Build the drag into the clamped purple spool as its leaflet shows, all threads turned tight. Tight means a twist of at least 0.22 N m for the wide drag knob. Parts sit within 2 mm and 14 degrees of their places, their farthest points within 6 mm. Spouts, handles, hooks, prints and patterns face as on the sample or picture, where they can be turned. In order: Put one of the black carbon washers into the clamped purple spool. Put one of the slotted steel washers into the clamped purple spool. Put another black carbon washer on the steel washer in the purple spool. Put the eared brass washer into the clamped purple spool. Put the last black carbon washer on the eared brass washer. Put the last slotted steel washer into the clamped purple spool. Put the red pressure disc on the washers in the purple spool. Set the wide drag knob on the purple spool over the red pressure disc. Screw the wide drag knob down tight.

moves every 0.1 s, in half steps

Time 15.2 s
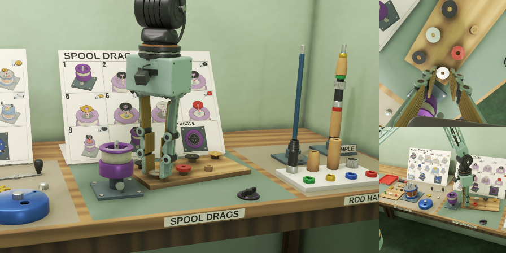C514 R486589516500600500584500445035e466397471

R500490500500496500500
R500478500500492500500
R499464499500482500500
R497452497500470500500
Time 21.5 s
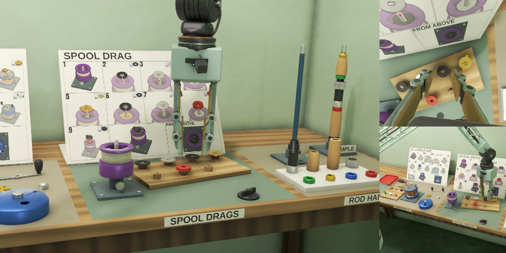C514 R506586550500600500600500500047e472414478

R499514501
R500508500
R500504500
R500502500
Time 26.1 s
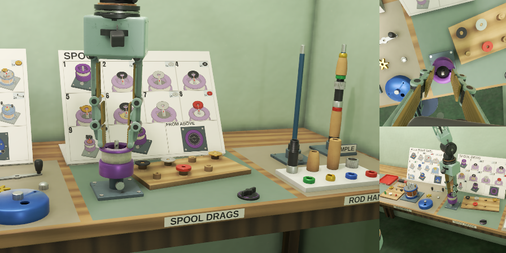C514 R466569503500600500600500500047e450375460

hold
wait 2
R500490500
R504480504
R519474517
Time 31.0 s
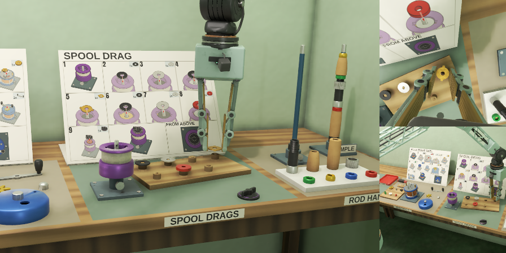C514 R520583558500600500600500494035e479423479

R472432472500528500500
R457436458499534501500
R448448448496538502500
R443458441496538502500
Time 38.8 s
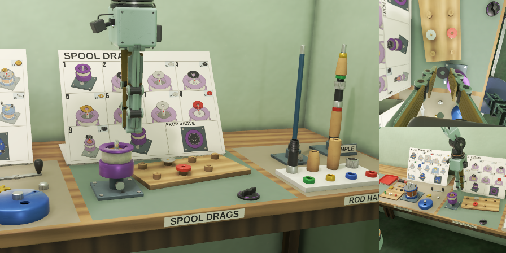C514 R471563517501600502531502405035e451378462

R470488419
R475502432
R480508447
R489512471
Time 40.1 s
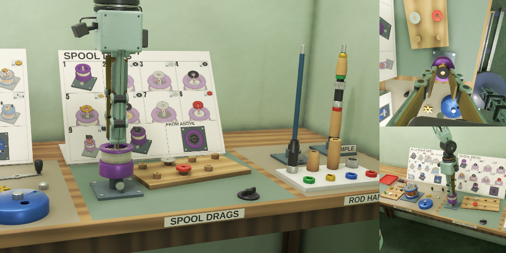C514 R465566502500600500531500405035e449373458

R500510500
R500510500
R500508500
R500508500500500500512
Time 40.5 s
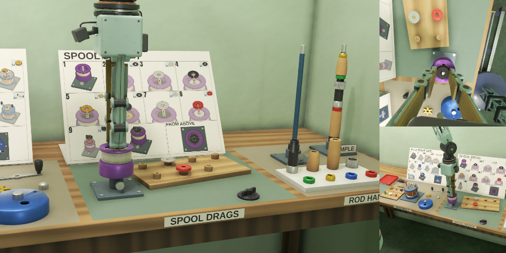C514 R465568503500600500531500405035e450375460

hold
R500502500
hold
hold
hold
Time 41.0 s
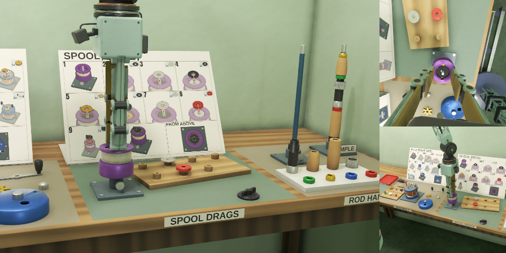C514 R465569502500600500531500405047e450375460

R500490500
R504478504
R515472522
R529476545
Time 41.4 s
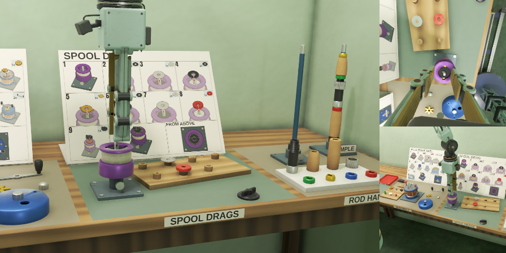C514 R468564506500600500531500405047e450373458

R543488566
R554498578
R558508585
R555514585
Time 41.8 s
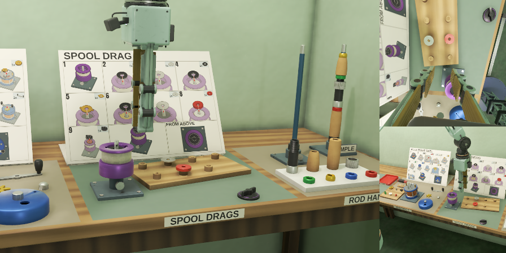C514 R479564523499600498531498405047e455380462

R555524582
R552536577
R545550567
R532560551
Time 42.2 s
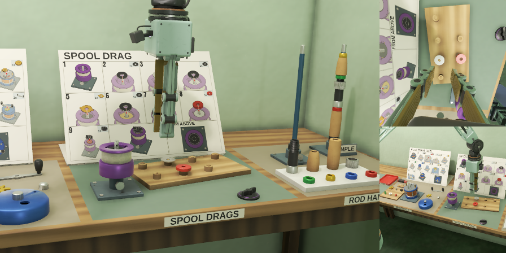C514 R489572538499600497531498405047e461394471

R520560532
R511552515
R503536505
R500524500
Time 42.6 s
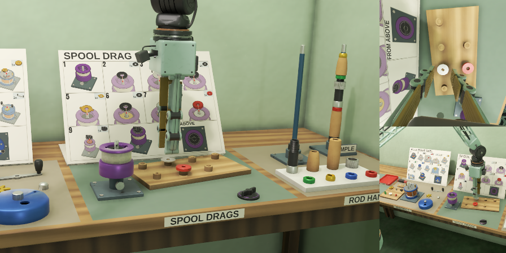C514 R491582541499600498531499405047e464404476

R499510499
hold
R500500500
hold
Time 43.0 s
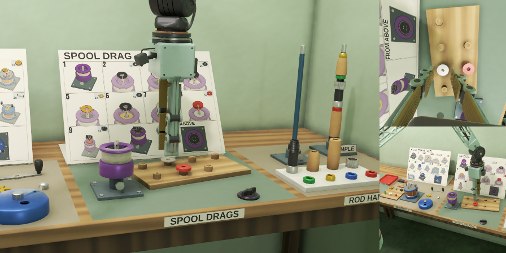C514 R491583541500600500531500405047e464404476

R500502500
R500508500
R501516501
R501522501
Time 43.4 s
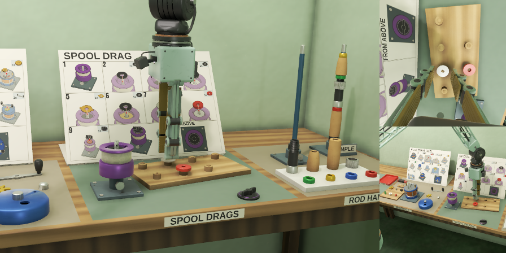C514 R492586541500600499531499405047e464405477

R501522501
R500516500
R500510500
R499504499
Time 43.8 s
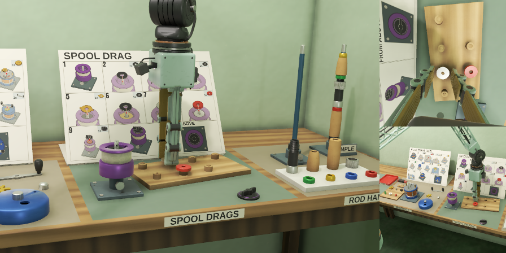C514 R492588541500600500531500405047e465408478

hold
hold
R500500500500500500482
hold
hold
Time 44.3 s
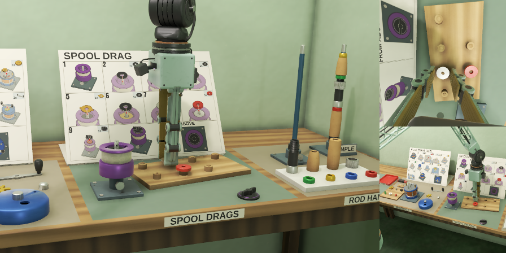C514 R491589541500600500531500405037e465408478

hold
R500498500
R500490500
R501478499500506500492
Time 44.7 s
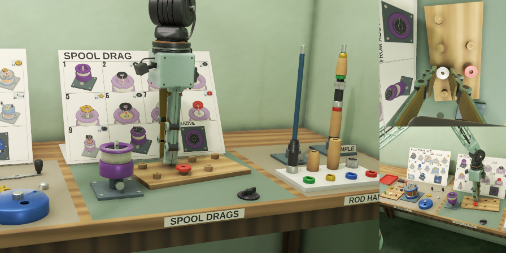C514 R491588541500600500531500405035e465408478

R498460496500516500500
R492444490500526500500
R486436482500532500500
R482440473499534501500
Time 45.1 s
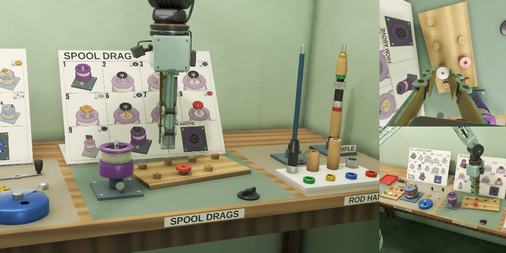C514 R490577539501600501513501401034e462398473

R475450464499534501500
R471456458499534501500
R466464451496536502500
R465472447496536502500
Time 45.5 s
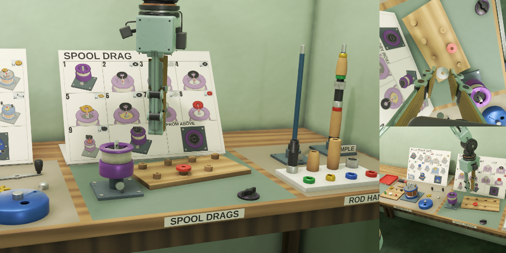C514 R484567530501600501487501401034e458386466

R463480445496534502500
R462484444499534501500
R462488444497536503500
R462492444497536503500
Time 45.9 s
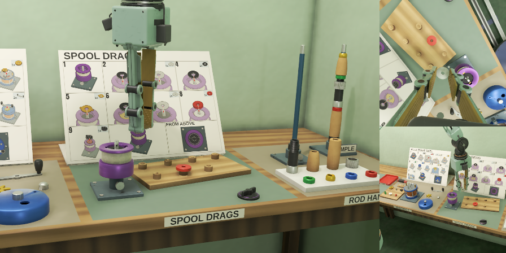C514 R476563518501600502461502408034e454377461

R462496444496534502500
R462498444497534500500
R466504451497528500500
R472510459497520503500
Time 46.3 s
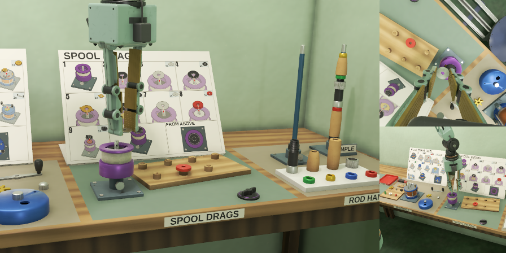C514 R468563506501600501439502421034e449372457

R483512474497512503500
R492510488
R497506497
hold
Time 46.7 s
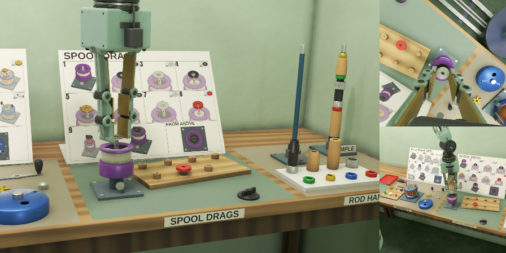C514 R465565502500600500435500424034e449373458

hold
R501502501
R501504501
R501506501
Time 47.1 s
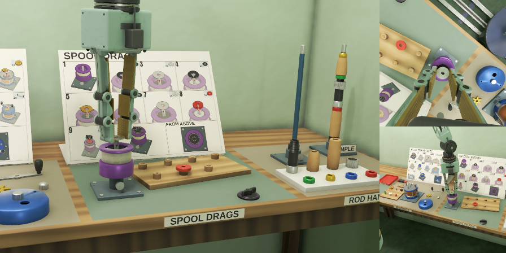C514 R465566503500600500435500424034e449373458

R500508500
R500510500
R500512500
R500512500
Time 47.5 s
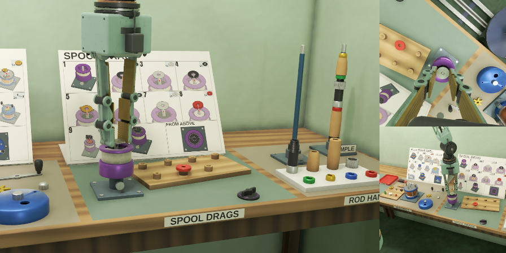C514 R465568503500600500435500424034e450374459

R500510500500502500513
hold
hold
hold
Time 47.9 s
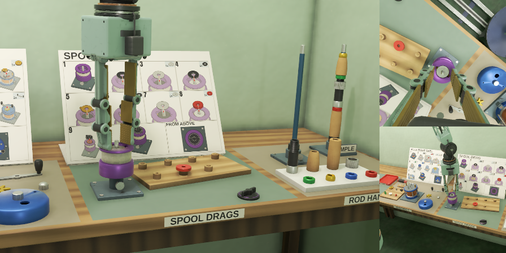C514 R465569503500600500434500424048e450375460

hold
hold
R500490500
R503480503
R519472512
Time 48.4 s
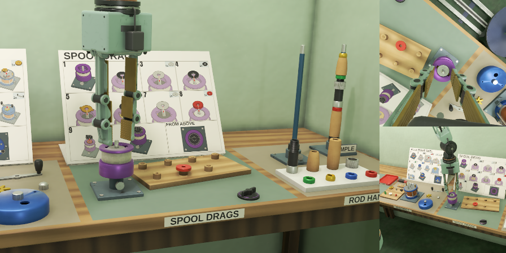C514 R466566503500600500434500424048e450374459

R540474525
R560486538
R575498546
R582508549
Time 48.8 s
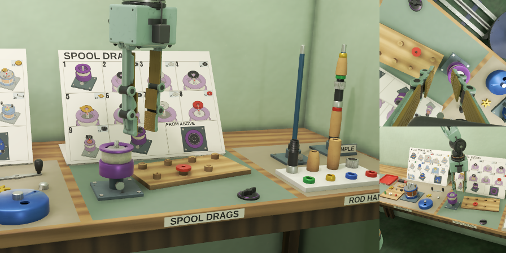C514 R480564512499600499434499424048e456375458

R581512551501502499500
R578522548
R573536547
R559548537
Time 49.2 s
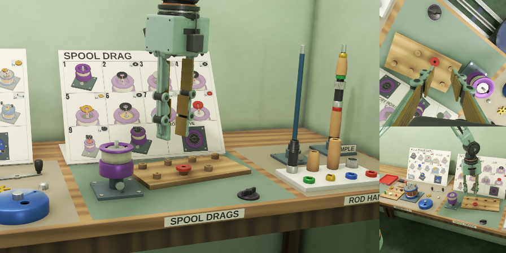C514 R496569522498600499434498425048e466386462

R543556527
R526556516
R513548506
R503532503503502497500
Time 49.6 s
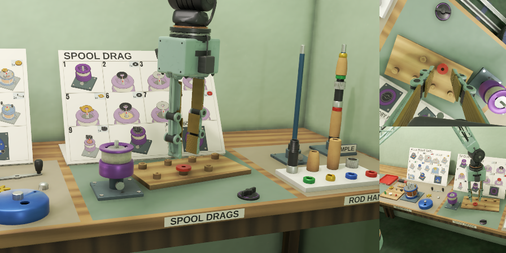C514 R501580525499600499434498425048e472396468

R500520500
R499510499
hold
hold
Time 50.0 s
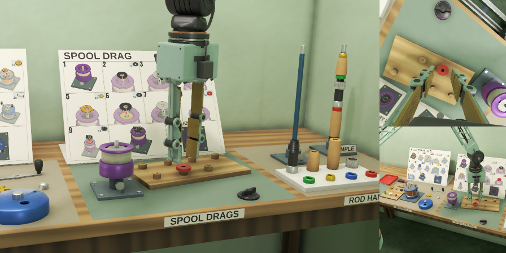C514 R501582525500600500433499426048e472398469

hold
R500508500
R500516500
R500522500
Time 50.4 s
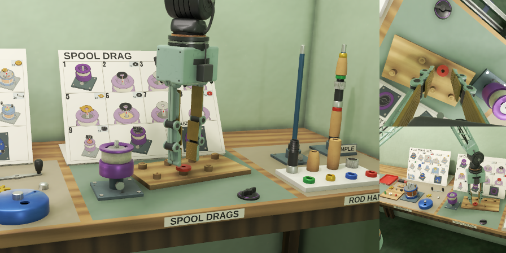C514 R501584525500600500433500426048e472399469

R500522500
R500516500
R500508500
hold
R500502500500500500482
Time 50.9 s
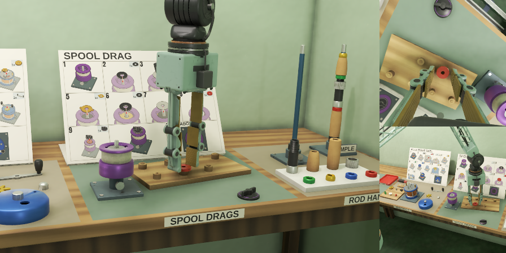C514 R501587525500600500433500426048e473402471

hold
hold
hold
R499498499
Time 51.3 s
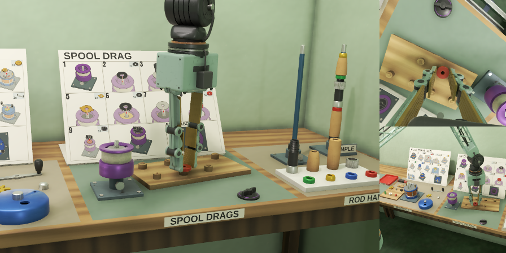C514 R501587525500600500433500426035e473402471

R499490499
R499478499501500499492
R496458499
R490438493500500500500
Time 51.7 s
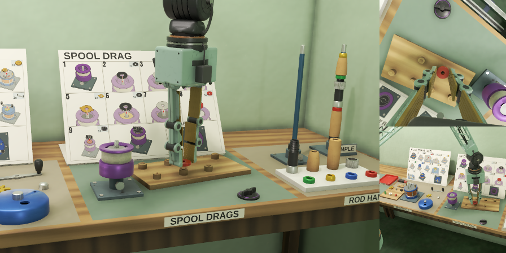C514 R500583525501600501433501426035e472398469

R475426483
R459424474
R443436465
R431450457
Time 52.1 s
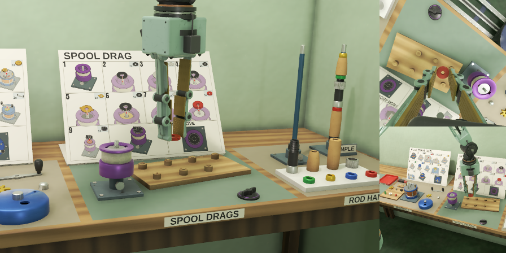C514 R492567519501600502433502426035e464383461

R421468453
R419480449
R424490453
R431496457
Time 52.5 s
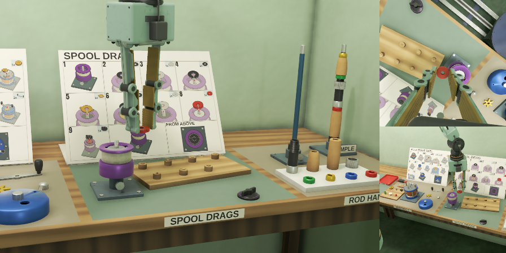C514 R476562509502600502433502426035e454373456

R441504463
R457510473
R474512484
R487514494
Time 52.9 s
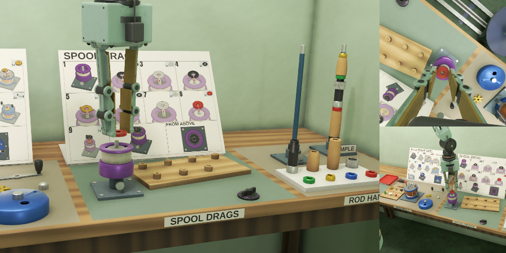C514 R466563503501600501433501426035e449371456

hold
R500502500
hold
R500500500
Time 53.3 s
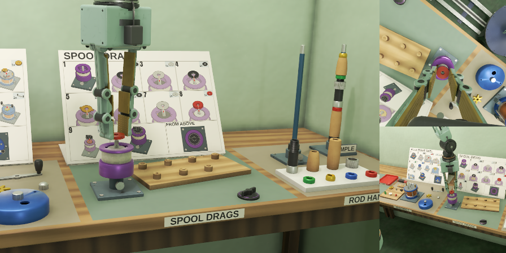C514 R465564503500600500433500426035e449372457

hold
R500502500
R500506500
R501510501
R501510501
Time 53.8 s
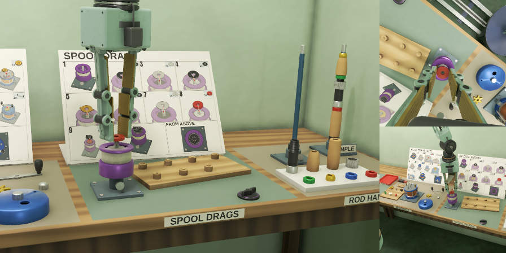C514 R465565503500600500433500426035e449373458

R500510500
R499512499
R499512499
R500512500
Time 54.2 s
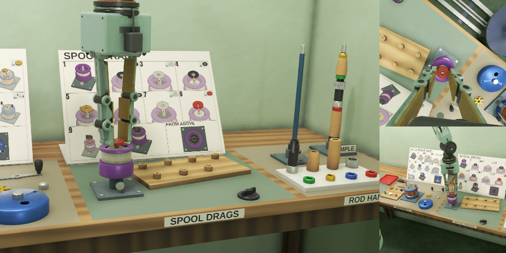C514 R465568503500600500433500426035e450374459

R500510500500500500512
hold
hold
hold
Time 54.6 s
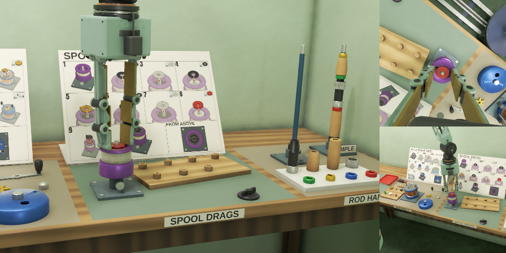C514 R465569503500600500433500426047e450375460

hold
hold
R501490501500500500508
R506478500
